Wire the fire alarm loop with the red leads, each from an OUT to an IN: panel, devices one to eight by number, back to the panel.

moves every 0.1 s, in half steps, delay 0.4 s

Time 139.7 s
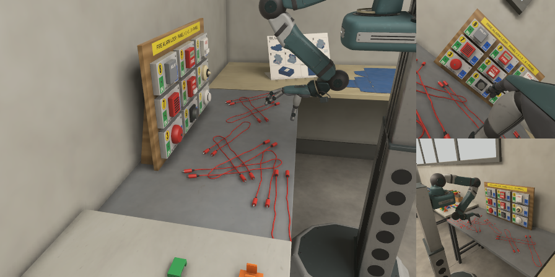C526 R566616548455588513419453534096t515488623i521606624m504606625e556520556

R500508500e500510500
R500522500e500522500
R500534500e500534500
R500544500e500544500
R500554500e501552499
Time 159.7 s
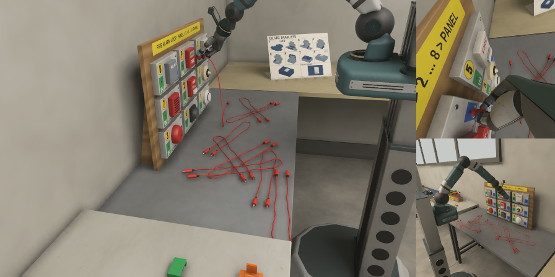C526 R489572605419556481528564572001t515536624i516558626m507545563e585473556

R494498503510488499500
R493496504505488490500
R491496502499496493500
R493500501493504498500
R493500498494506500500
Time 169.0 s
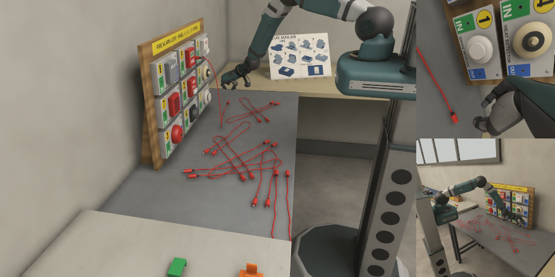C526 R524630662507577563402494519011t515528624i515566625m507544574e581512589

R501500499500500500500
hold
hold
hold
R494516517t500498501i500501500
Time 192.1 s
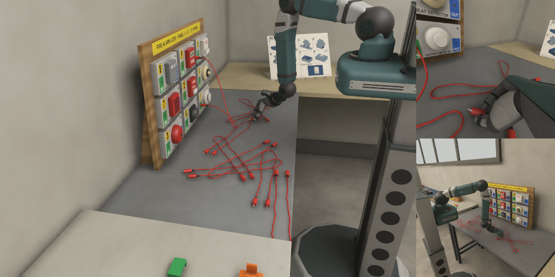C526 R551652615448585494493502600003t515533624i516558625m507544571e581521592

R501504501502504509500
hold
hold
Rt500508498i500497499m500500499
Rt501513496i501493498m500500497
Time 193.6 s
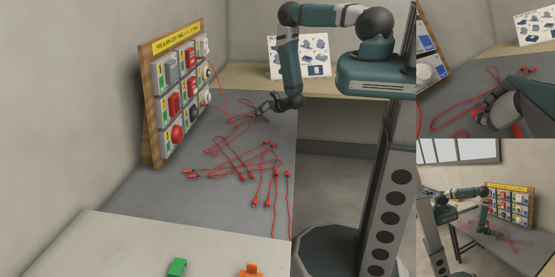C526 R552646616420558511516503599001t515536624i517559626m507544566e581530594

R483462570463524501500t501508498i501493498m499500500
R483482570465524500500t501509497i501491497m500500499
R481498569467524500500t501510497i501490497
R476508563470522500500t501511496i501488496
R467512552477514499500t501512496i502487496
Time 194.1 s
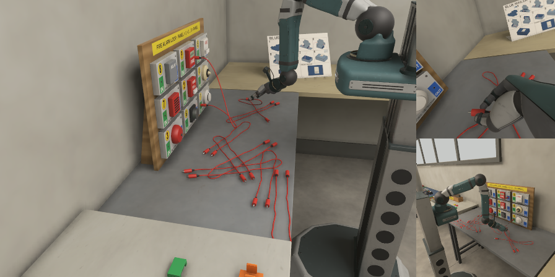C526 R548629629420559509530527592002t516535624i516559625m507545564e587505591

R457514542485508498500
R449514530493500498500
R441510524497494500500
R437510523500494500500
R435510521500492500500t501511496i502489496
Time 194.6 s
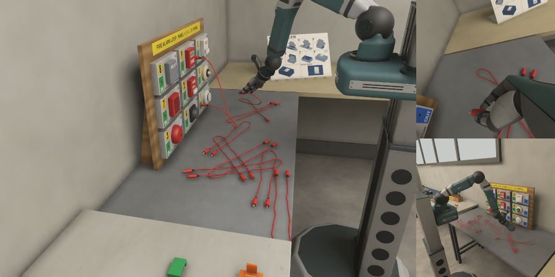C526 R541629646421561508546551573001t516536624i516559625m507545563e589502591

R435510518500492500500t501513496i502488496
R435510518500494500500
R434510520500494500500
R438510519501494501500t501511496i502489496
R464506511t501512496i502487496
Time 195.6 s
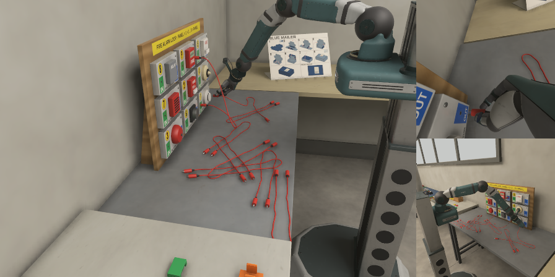C526 R508635657421562498540553575001t516536624i516559625m507545563e578523590

hold
hold
R489498502499498499500
R479498503496498496500
R480498505
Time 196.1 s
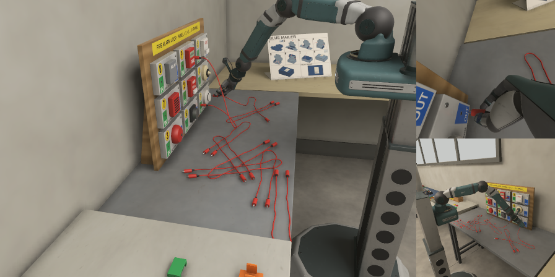C526 R509635657421562498540553575002t516535624i516559626m507545563e578523590

R484498504
R490498501
R494500500501500501500
R497502500507498505500
R499504499514496509500
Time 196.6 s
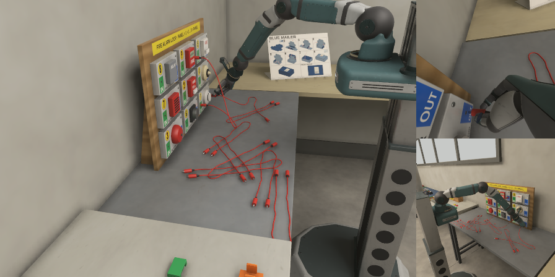C526 R505635658423563496540554574002t516535624i516559625m507545564e578525590

R499502501521488505500
R497498503523480498500
R496496504513482491500
R494496503502488487500i501494498m500500501
R494498500490500492500t501507499i501492498
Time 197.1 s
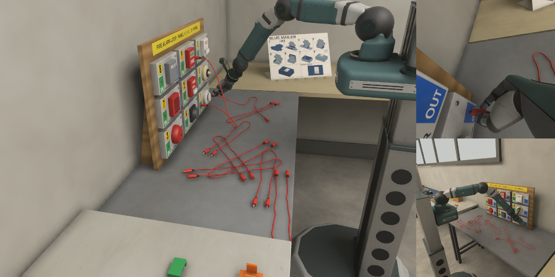C526 R504635658420560498537551577002t515535623i516559625m507545564e577526590

R496500498486512502500t502508498i502491497m500500499
R497504497494514511500t502509497i502490497
R499506496505508514500t503510496i502489496
R497504500514498512500t503512496i502488496
R496500501518490505500
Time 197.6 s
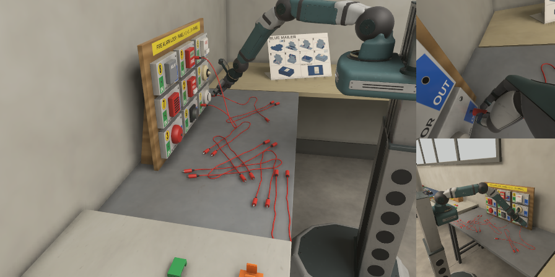C526 R504634658424565494530542586001t515536623i516559625m507545564e577526590

R496496504512488495500t502511497
R497498503498492489500t500504499i500494498
R499498501492500494500t500505498i501493497
R497500500492506500500t499498502i499501502m499499511
hold
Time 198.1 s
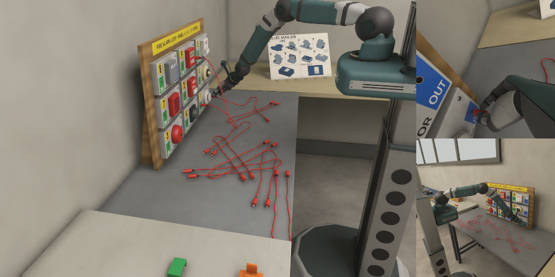C526 R503635658419559499530543585000t515537623i517558625m507545563e577527590

R500500500t499499502i499499501
Rt500502501i501497500
R504502496503498500500t500494500i499506500
R514506482514492503500t500494500
R524510470525486504500t500494500i499507500
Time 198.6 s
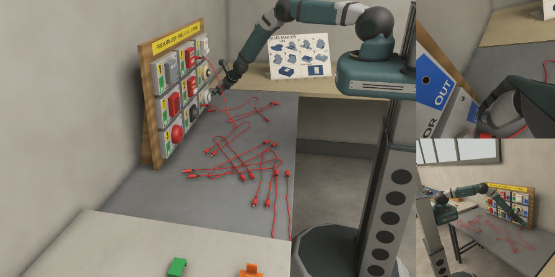C526 R502635658422562496530543585000t515540624i516554626m506543571e577527590

R527512464528484504500t500492500i499508500
R526516466528484504500t500493500i499507500
R523522468530486503500t500493500i499507500
R523528471530486503500t500496500i500505500
R520534474530488503500i500503500
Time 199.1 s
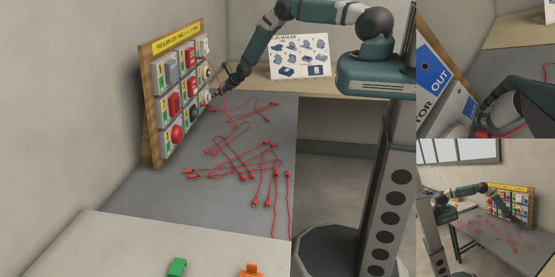C526 R504635656421561497526537589001t515535624i516558626m506544574e577525590

R515532478524490502500
R508520488514494501500
hold
hold
hold
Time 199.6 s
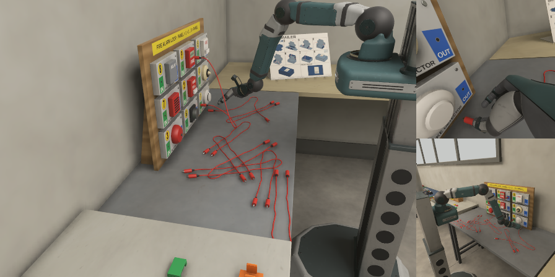C526 R512642647419559504511508599014t515526624i515567626m506544574e577530590

hold
R478506506
R460514512499498501500
R456518514500496500500
R461518511
R473520509500498500500
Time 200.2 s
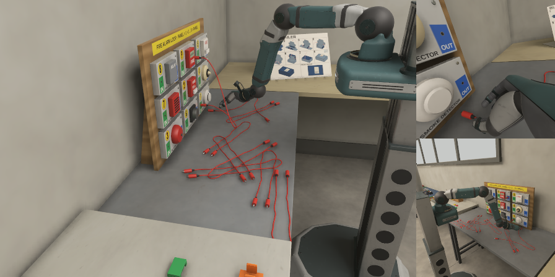C526 R513645646419559506508502600014t515526624i515567626m506544574e577534590

R484522506
R493520504
R499518501
hold
R501504499
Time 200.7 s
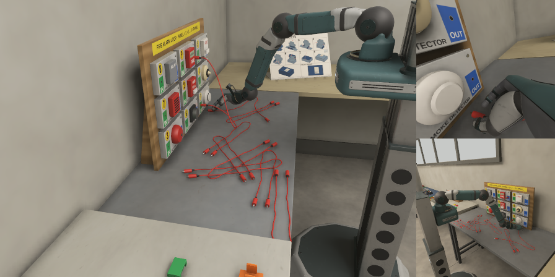C526 R503649648419558503506503600014t515526624i515567626m506544574e575543588

Rt500506500i500495500
hold
Ri500495500
Rt500505500i500494500
Rt500504500i500494500
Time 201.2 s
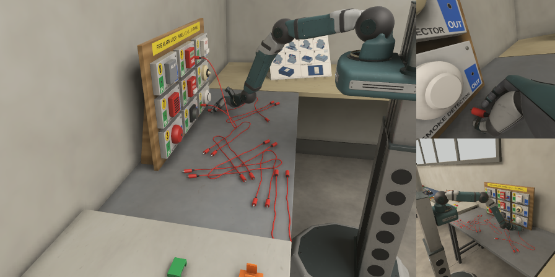C526 R501652649419558503505502600014t515526624i516567625m506544574e575547588

Rt499505500i500493500
Rt500501500i500497499
Rt500506498i501492497m500500499
Rt501512496i502486495m500500497
Rt501516494i502483494
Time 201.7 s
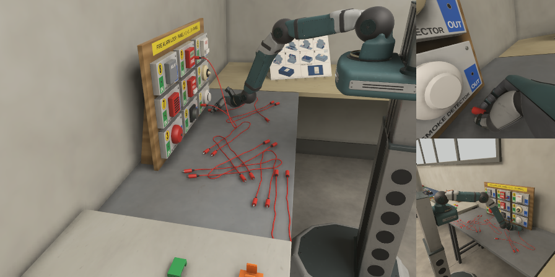C526 R502652649419558503505502600004t516533625i516561626m506544574e575547588

Rt501516494m500500497
Rt501516494i503484494m500500497
Rm500500497
Rm500500497
hold
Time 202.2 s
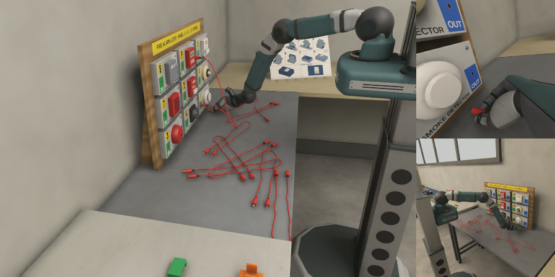C526 R502652649419558503505502600001t516535624i516558626m506544572e575547588

R501500499t501515495m500500497
R504486499
R509470498t500512496i501487495m500500497
R523456495500502500500t501507498i500492497m500500497
R538452495497504500500t501506499i500493498m500501498
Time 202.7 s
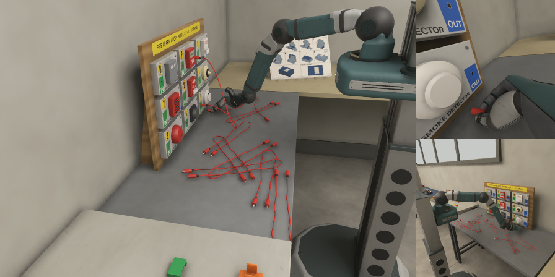C526 R502653649419558503505503600001t516535624i517558626m506544568e575547588

R551452502489510499500t501507498
R556454514480516499500t502509497i502491497
R549460523475518499500t502511497i502489497
R534468528475518499500t502512497i502488496
R506480527482512498500t502513496i502487495
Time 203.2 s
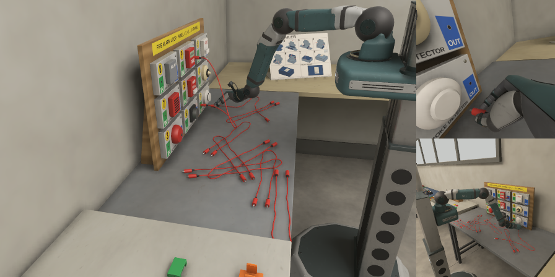C526 R507644648419559504507503600002t515534624i516558626m506545564e576536589

R479490522490504498500t501509498i501491497m500500499
R461496520496498498500t501506498i500493498m500499500
R455498516500496500500
R470500509i501493498m500500501
Rm500500501
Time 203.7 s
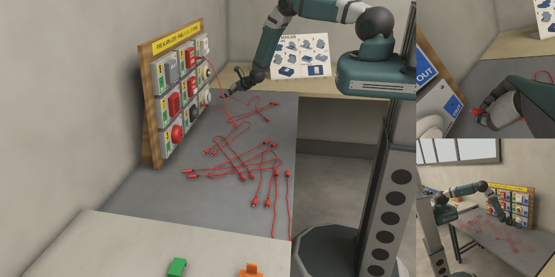C526 R517635654420560504522522595002t515535624i516558626m506545563e580522592

hold
hold
hold
R496500501493504501500
R489500502489508502500
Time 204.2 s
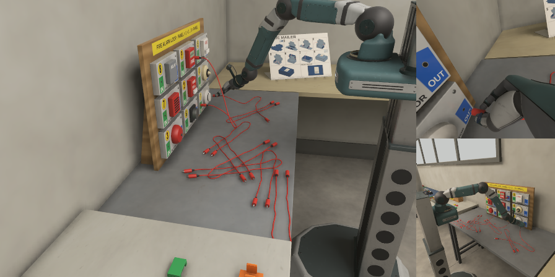C526 R508634657420560502520524595002t515534624i516558626m506545564e579525591

R486500502490506504500
R487500501491506502500
R489500502
R490500504499500501500
R491500502
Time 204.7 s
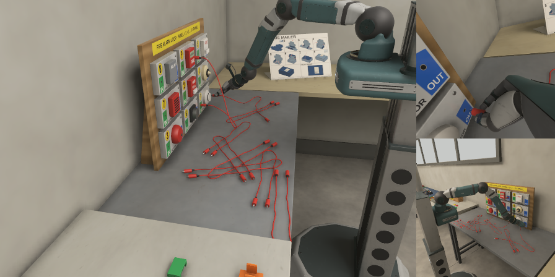C526 R507634657419559501522528593002t515534624i516558626m506545564e578525591

R496500501499500501500
R497500500497504506500
R497502500497508508500t502508498
R496500501500502503500t502509498i501491497
R496498504503496494500t503510497i502490496m500500499
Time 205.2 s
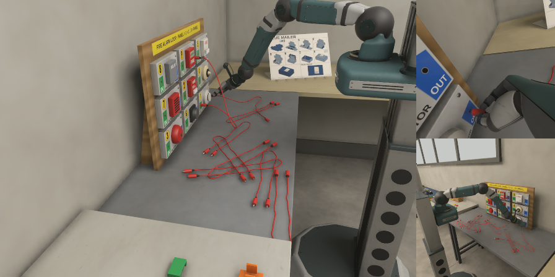C526 R504635658419558501524532591002t515534624i516558626m506545564e577527590

R496496504492498488500t503511497i502488496
R493496504479504486500t503513496i502487496
R494496503476510492500t503514495i502486495
R496500501480516502500
R496504498491514511500
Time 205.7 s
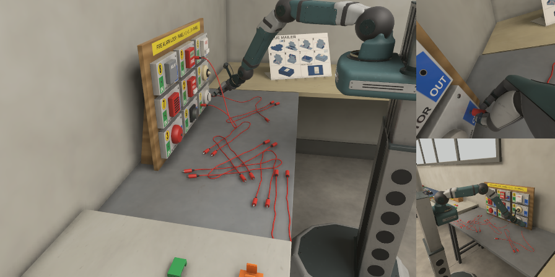C526 R504634658418557502525534591001t515535624i516558626m506545564e577527590

R497506497504508516500t503513496
R497504500516498512500
R496502504520490504500
R494496505513488493500
R493494504500490489500
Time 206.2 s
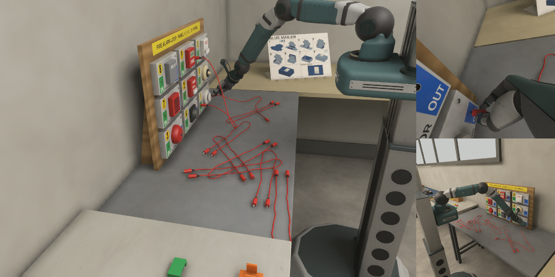C526 R504634658420559499533547582001t515535624i516558626m506545563e577526590

R493498504493500493500
R493500501492506500500
hold
R494500503499502501500
hold
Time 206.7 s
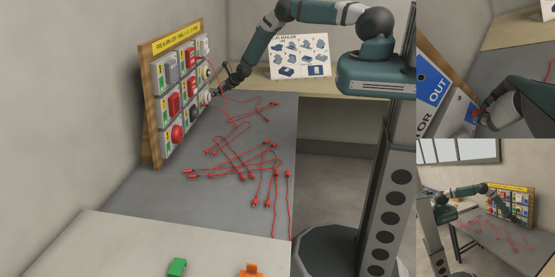C526 R504634658419558500528539588001t515535624i516558626m506545563e577527590

hold
R496500501497504503500
R496500501496506504500
R494502500498506507500
R494502500505502509500
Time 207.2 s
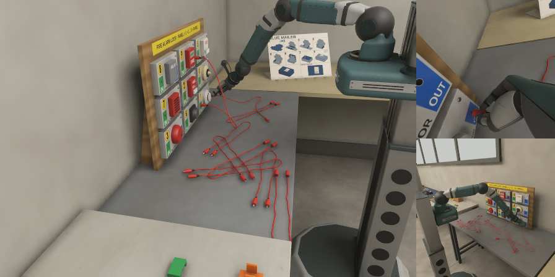C526 R503634658419558500531543585001t514535624i516558626m506545563e577527590

R494500503514494503500
R494498505516488496500t505514496
R493496504503490489500
R493496504491496487500
R493498504485504492500
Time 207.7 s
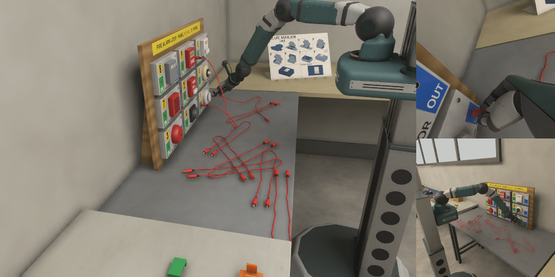C526 R503634658416554502531545584001t514535624i516558626m506545563e577527590

R493500501484512501500
R494502500492512510500
R496504498505506514500
R499506499508498506500t499506498i501493498
R499500501509494498500t498502499i501497499
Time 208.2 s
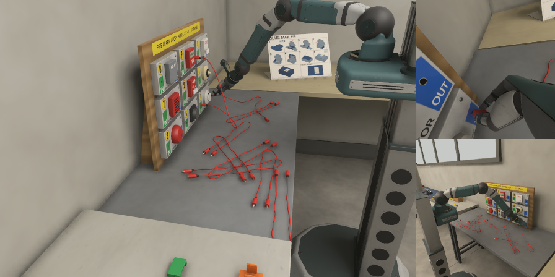C526 R503634658420560498531543585000t515536624i516557626m506545563e577526590

R499500501504494496500t497496501i499503501m500499511
Rt499501500i500499500m500499510
Rt499503499i500497499m500500504
Rm500500497
Rt500502499i501498499m500500498
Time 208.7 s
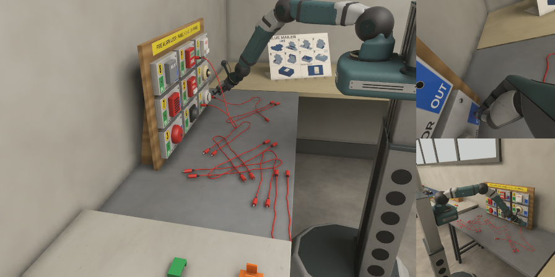C526 R502634659417556501531544584000t517541623i517552624m506544563e577527590

Rt500499500i500502500m500500502
Rt499491501i499509501m500499503
Rt499490501i498511501m500499503
Rt499490501m500500502
Rt499495500m500501502
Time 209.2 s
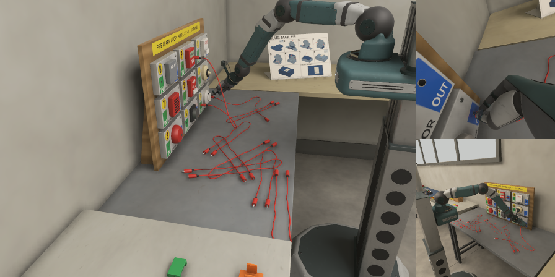C526 R502634659417556501530543585000t516540623i517553624m506543569e577527590

Rt500498500
hold
hold
hold
R510504496504500502500
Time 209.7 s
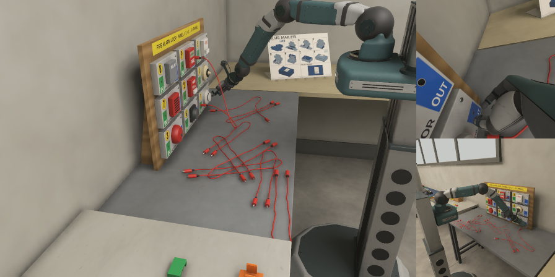C526 R502634658417556501530543585009t515529624i515563625m506543573e577527590

R520508492507498502500
R523510490508498500500
R522510491508498500500
R513506493506498500500
hold
hold
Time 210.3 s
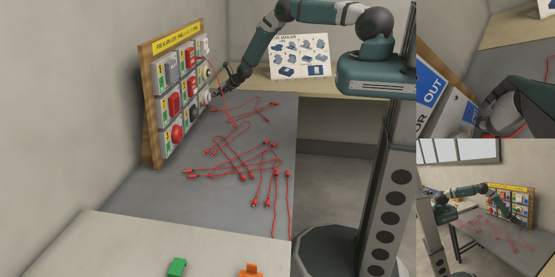C526 R505635658417556502529540587010t515529624i515564625m506544574e577527590

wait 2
R512504484513492499500t500499500i500502500
R524510467527484497500t500497500i500503500
R527516462531480496500
R526520463531482496500
R521528467531484496500
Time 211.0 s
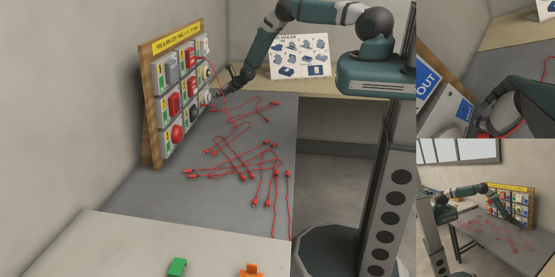C526 R507637656417556503528538588010t515529624i515564625m506544574e578527590

R517534471529486496500
R509524483519490497500
R502508493
hold
hold
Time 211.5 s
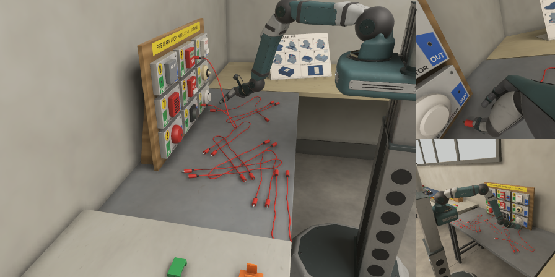C526 R514640648418557504515514598014t515526624i515567625m506544574e578529591

R500500500
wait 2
R480508508
R460514512500496500500
R456518514500496500500
R461518514
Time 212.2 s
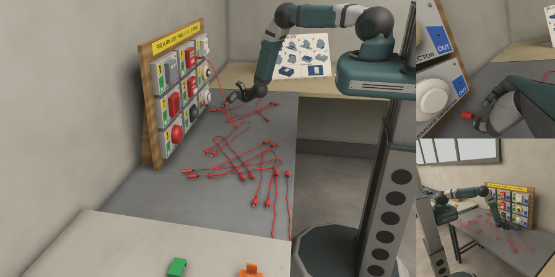C526 R515644645419559506510502600014t515526624i515567625m506544574e577533591

R474520510500498500500
R486522505
R493522501
R497518503
hold
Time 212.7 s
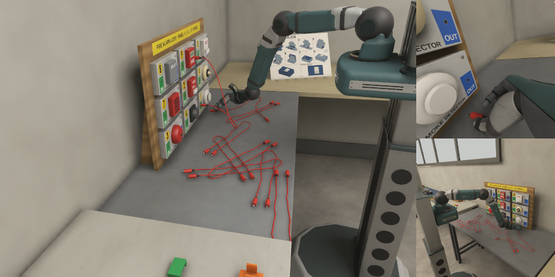C526 R506649648419558504507503600014t515526624i515567625m506544574e576540589

R500504500500500500500
Rt500504500i500497500
hold
Rt500504500i500496500
Rt500504500i500496500
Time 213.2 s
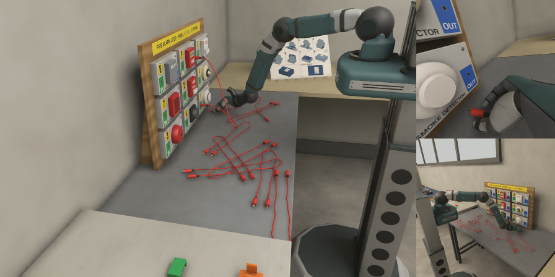C526 R504652649419558504506503600013t515526624i516566625m506544574e576546588

Ri500496500
Rt500503500i500495500
Rt499503500i500495500
Rt499504500i500494500
Rt499500500i500498499
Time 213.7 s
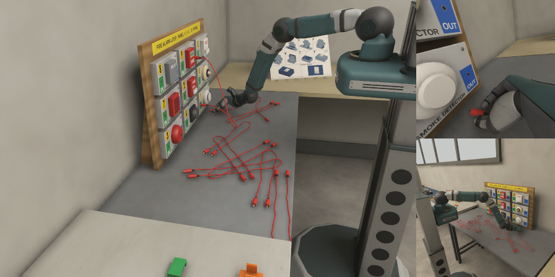C526 R504652649419558504506502600008t516530624i516563625m506544574e576546588

Rt500505498i501493497m500500499
Rt501511496i502488495m500500497
Rt501515495i502485494
Rm500500497
Rm500500497
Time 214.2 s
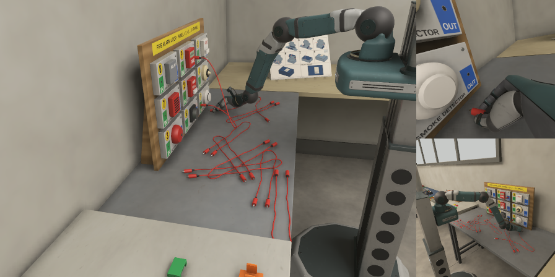C526 R504652649419558504506502600003t515533624i516559626m506544574e576546588

Rm500500497
Rm500500497
hold
R501500499m500500497
R501488499
R504474499t501511497i502489497m500500497
R507458499t500506498i501494498m500500497
R514452498497502500500t501505499i501495499m500501498
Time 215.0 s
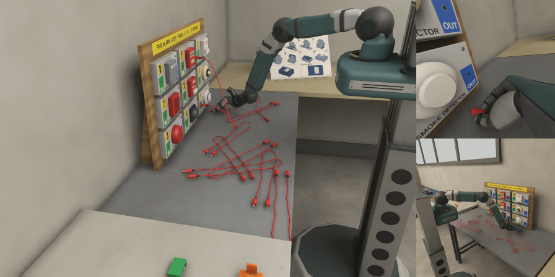C526 R504653649419558504506503600002t516534624i516557625m507544568e576546588

R522452507489508499500
R529458514480512499500
R533464521475516499500m500500501
R531470525472518499500
R519478523475516499500
